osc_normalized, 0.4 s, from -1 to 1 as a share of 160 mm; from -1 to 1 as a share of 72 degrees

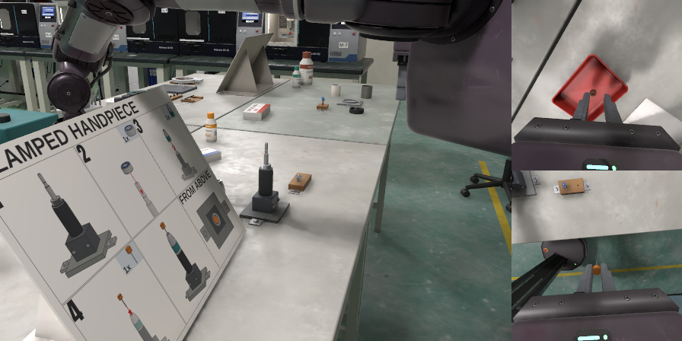R 384 -235 218, -1 0 -100, 56 -83 0, 14. L 595 400 50, 0 0 -100, -39 -92 0, 26. Base. Camera -209 601 395, 75 -56 -34, -60 -80 1

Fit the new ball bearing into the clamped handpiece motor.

[0.001, -0.002, -0.001, 0.000, 0.000, 0.000, 1.00, 0.113, -0.515, 0.138, 0.000, 0.000, 0.000, 0.46, 0.000, 0.000, 0.000]
